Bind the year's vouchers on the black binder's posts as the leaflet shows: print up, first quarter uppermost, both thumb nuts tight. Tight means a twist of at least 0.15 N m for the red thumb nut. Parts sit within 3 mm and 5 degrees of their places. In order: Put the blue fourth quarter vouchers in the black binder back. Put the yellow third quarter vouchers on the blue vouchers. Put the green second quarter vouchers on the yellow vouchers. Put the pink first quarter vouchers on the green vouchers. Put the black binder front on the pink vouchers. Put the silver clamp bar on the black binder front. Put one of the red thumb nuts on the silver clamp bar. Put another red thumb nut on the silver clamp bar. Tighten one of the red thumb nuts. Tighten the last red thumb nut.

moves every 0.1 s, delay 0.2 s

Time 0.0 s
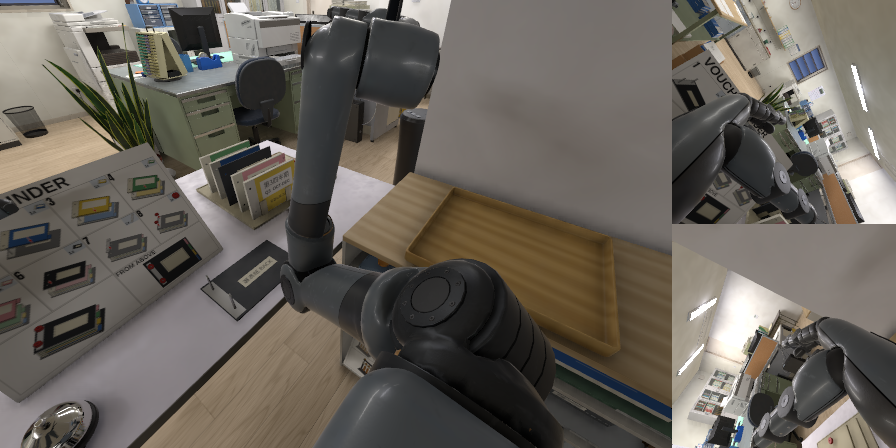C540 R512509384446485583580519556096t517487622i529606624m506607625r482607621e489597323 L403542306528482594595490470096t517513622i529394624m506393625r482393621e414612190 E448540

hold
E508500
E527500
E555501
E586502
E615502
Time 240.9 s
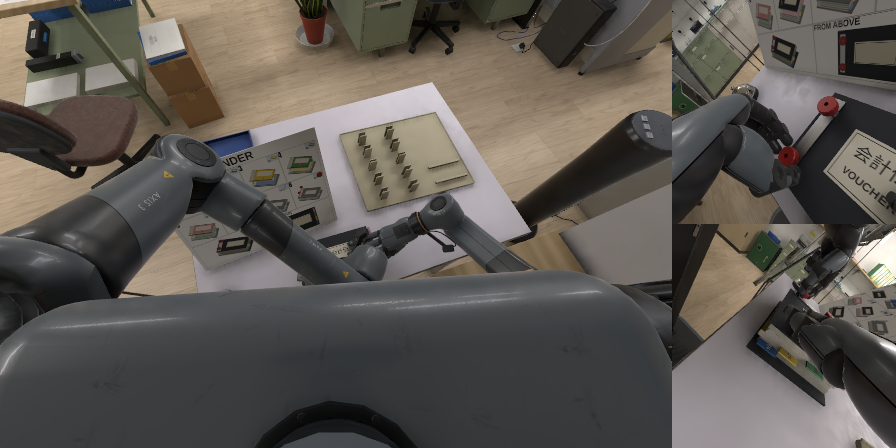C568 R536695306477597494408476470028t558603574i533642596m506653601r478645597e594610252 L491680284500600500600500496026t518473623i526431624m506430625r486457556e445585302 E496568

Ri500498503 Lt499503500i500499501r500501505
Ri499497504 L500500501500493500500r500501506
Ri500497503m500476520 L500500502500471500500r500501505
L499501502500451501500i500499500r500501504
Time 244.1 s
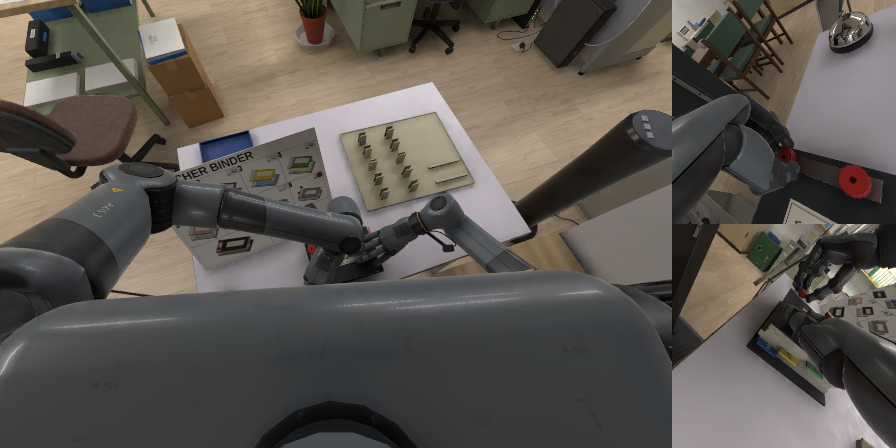C568 R537695306477597494408476470028t558603574i533643596m506653601r478645597e594610251 L490679285500600500554499584015t518468622i525437624m506436624r487459559e428590295 E496568

L503500497500559500500t500484495
Rm499477520 L502500497500552500500m500508497r500499499
L501500497499530501500
L501500498499510500500
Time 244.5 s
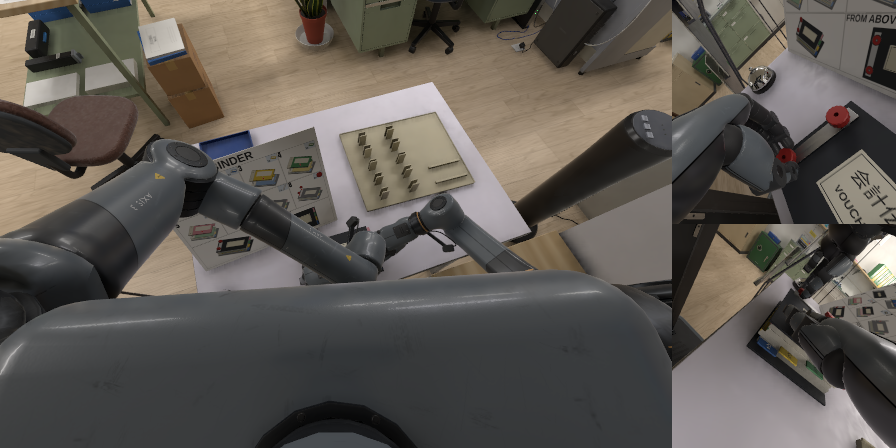C568 R536695306477597494408476470028t558603574i533643596m506653601r478645597e594610252 L491679285500600501599499513015t518468623i525436624m506436624r486458556e442586301 E496568

Rm499476520
L500500498500500500500
hold
Lt500485495
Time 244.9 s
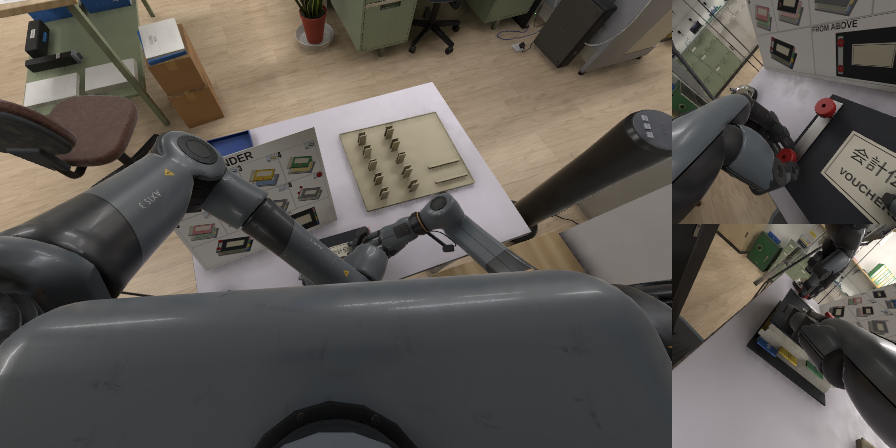C568 R537695306477597494408476470028t558603574i533643596m506653601r478645597e594610251 L491679285500600500600500496016t518468623i525436624m506436624r486457556e446584303 E496568

Lt500490497i500504499m500505498
Lt500498500i500501500m500501500
Lt500501500i500499500m500499500
Rm499475520 L501501498t500501500i500499500m500498500
Lt500501500i500498500m500498500
Ri499497503 Lt499502500i500498500m500497500
Lt499504500i500496500m500497500
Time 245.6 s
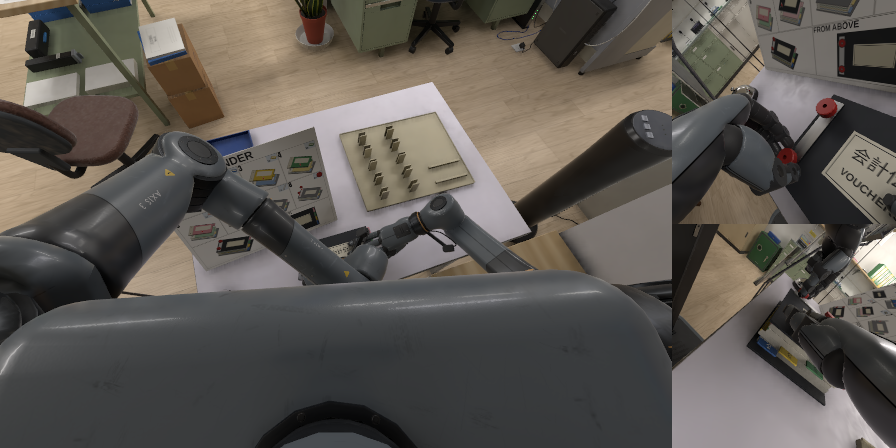C568 R537695306477597494408476470028t558603574i533643596m506653601r478645597e594610252 L491679285500600500600500496019t518470623i525435624m506434625r486457556e446584303 E496568

hold
L500500501i500498500r500500501
Ri499497503 Lt500502500m500499500r500501505
Ri499497504m499476519 Lt500502500
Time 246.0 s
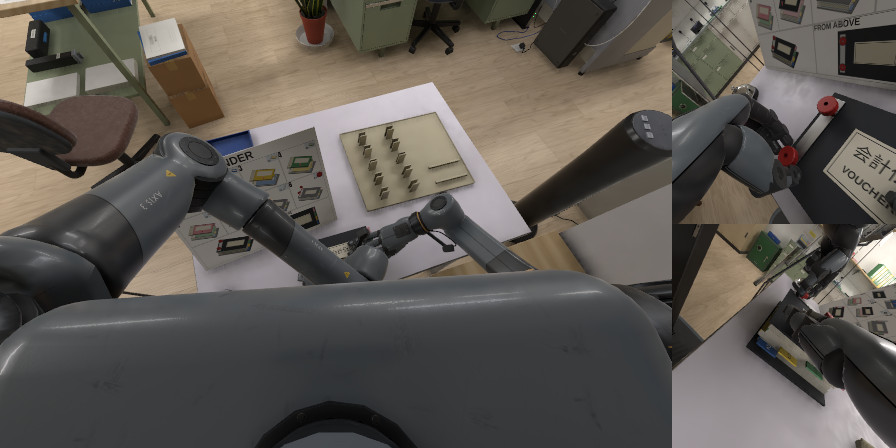C568 R536695306476597494408476470027t558603574i533642597m506653602r478645597e594610252 L491680284500600500600500496026t517473623i526431624m506431625r486457556e446584303 E496568

Lr500501505
Rm499477519 L500500501500493500500r500501505
Ri499498503 L500500502500471500500r500501505
L499500502500451500500r500501504
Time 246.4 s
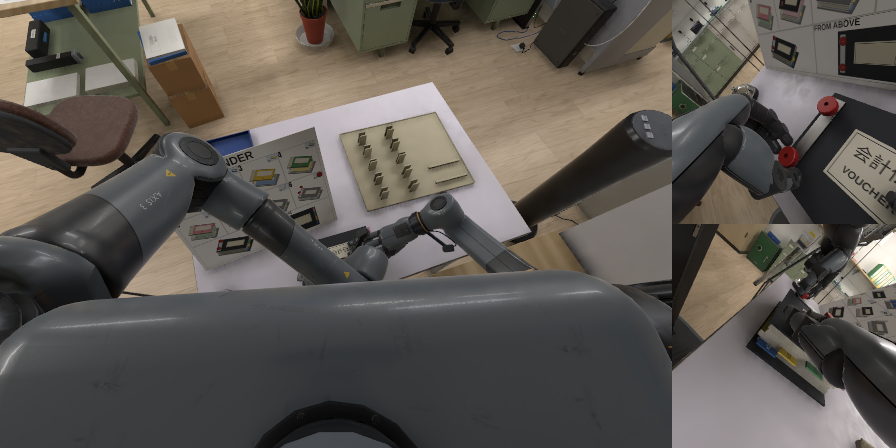C568 R536695306476597494408476470027t558603574i533642597m506652602r478645597e594610252 L491680284500600500600500496029t517476623i526431624m506430625r487458561e446584303 E496568

Ri500498502 L499501502499443500500
Ri499495505 L499501502499442500500i500499500
L498500502500442500500
Ri500498502 L498500502500442500500
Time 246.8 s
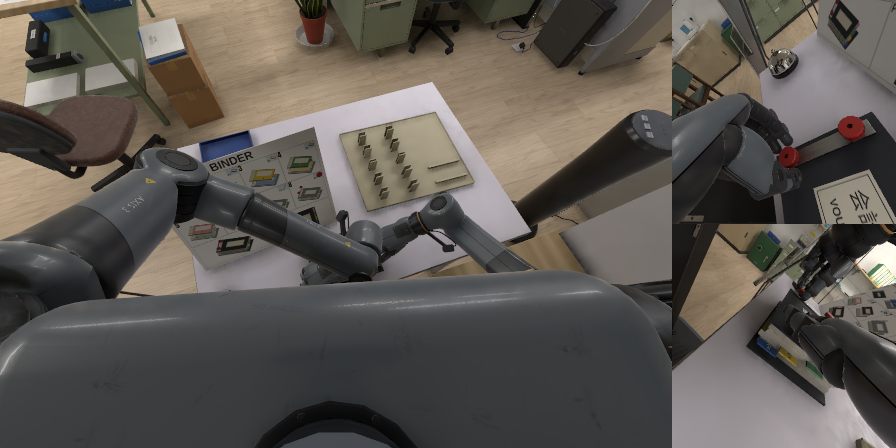C568 R536695306476597494408476470028t558603574i533643597m506653601r478645597e594610252 L490679284500600500583500556029t517476623i526431624m506430625r487460566e437589299 E496568

L499500501500442500500e457504479
L499500501500442500500
Rm499477519 L499500501500442500500
Rm499477519 L498501500500442500500
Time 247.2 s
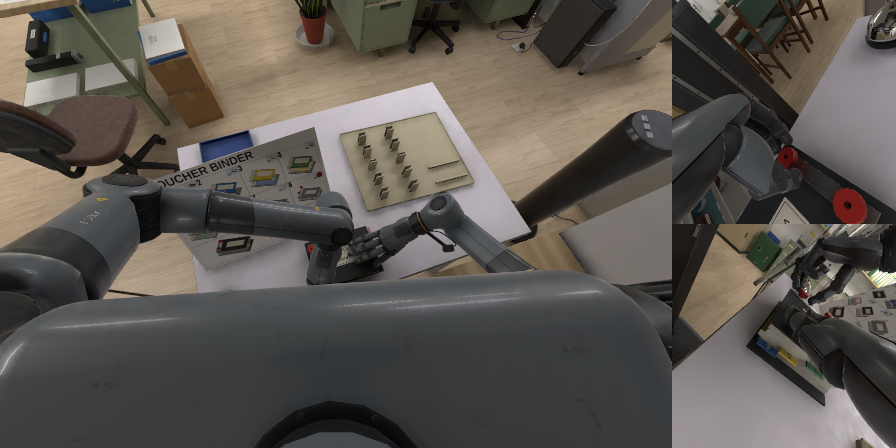C568 R537695306477597494408476470028t558603574i533643597m506653601r478645597e594610252 L490679285500600501509500600030t517476623i526430624m506430625r487460566e420592291 E496568

Rm499477519 L498500499500443499500
Rm499477519 L499500499501442499500t500497500i500503500m500504500
Rm499477519 L500500499501442500500t500496500i500504500m500505500
Rm499477519 L501500498501450499500m500505500
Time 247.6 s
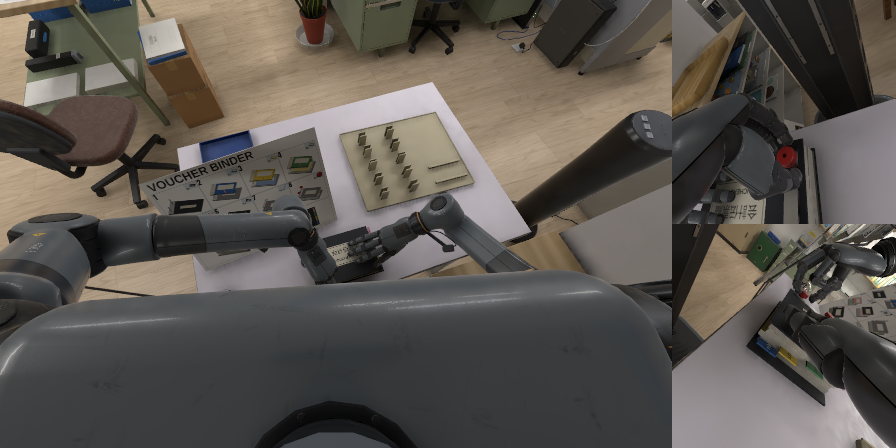C568 R537695306476597494408476470028t558603574i533643596m506653601r478645597e594610252 L489679285499600500428500570030t517476623i526430624m506430625r487460566e401593274 E496568

Rm499477519 L501499499501472499500t500497500i500499500m500499500
Rm499477519 Lt500497500
Rm499477519 L500500502501499500500
Rm499477519 L501501501500507500500t500501500i500501500m500502499
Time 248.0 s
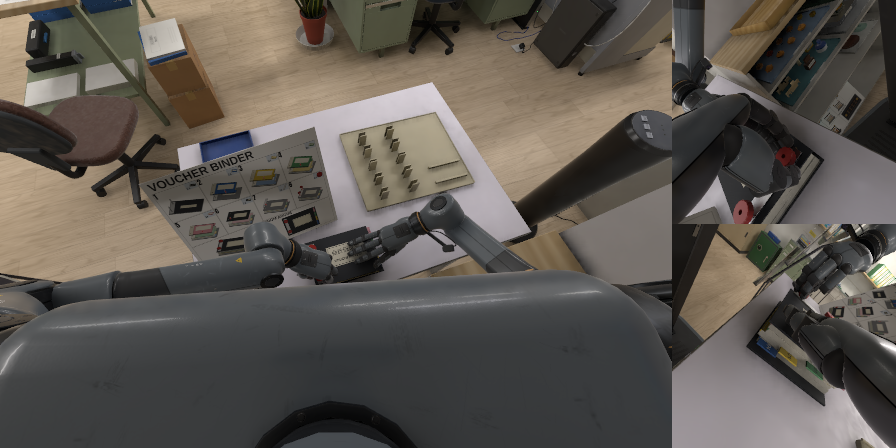C568 R537695306477597494408476470028t558603574i533643597m506653602r478645597e594610252 L489679285500600499400500508023t517472623i525432625m506432625r487460566e393596253 E496568

Rm499477519 L501501501500529499500t500493498i500505499m500506498r500500499e506491541
Rm499477519 L501500502500550499500t500498500i500503500m500504500r500500501
Rm499477519 L501500503500558500500i500504500m500499500
Rm499477519 L502500503499559500500t500496499i500502500m500502499r500500501e538495553
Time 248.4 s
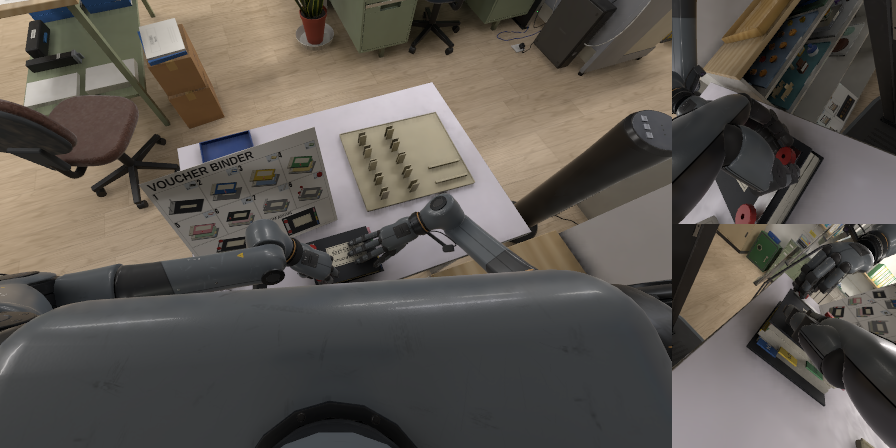C568 R537695306477597494408476470028t558603574i533643596m506653601r478645597e594610252 L489679285500600500403500526021t517470623i525432624m506433624r487460566e394595260 E496568

Rm499477519 L502500501499559500500t501485495i499507498m500508497r500500497
Rm499477519 L502499500499559500500t502475490i499512496m500514495
Rm499477519 L502499500499559501500
Rm499477519 L503499500499559501500t502475490i499512496m500513495r500500497
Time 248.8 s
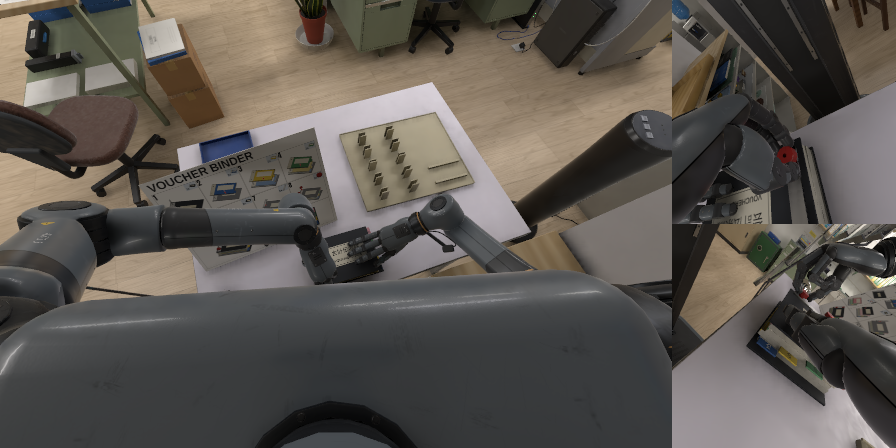C568 R537695306477597494408476470028t558603574i533643596m506653601r478645597e594610252 L489680285501600501459499591017t518468623i525434624m506434624r487460567e408592283 E496568

Rm499477519 L502499500499559500500i499511497m500512495r500500497
Rm499477519 L502499499500559500500t502477491i499510497
Rm499477519 L502500498500559500500t502478492i499509497m500511496r500500497e541490517
Rm499477519 L502500498500559501500t501480492m500510496
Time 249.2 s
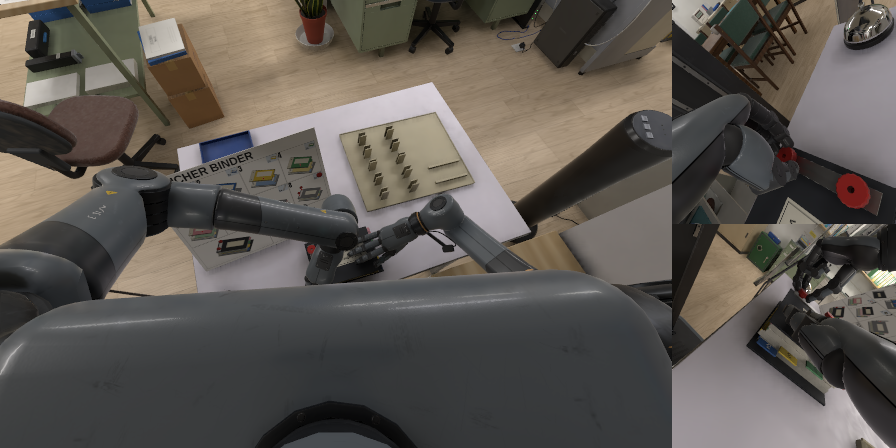C568 R536695306476597494408476470028t558603574i533643596m506653601r478645597e594610251 L490680285501600500544500590015t518467623i525436624m506435624r487460562e428590295 E496568

Rm499477519 L502500498500559501500t501481494i499508498m500509497r500500497
Rm499477519 L501500498500552500500t501482494i499507498r500499498
Ri499497503 L500499499500530500500t501483494r500499498
Rm499477519 L500500499t500484494m500508497
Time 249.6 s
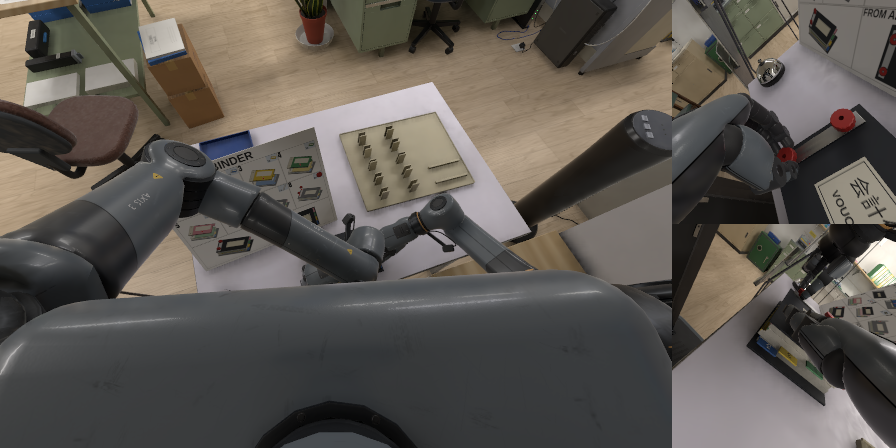C568 R536695306476597494408476470028t558603574i533643596m506653601r478645597e594610252 L491680285500600500597500522015t518467623i525436624m506435624r487460559e443585302 E496568

Lt500484495i500506498r500499499
Rm499477519 Lt500485495
Rm499477519 Lt500490497i500504499m500505498
Rm499477519 Lt500497499i500501500m500501500
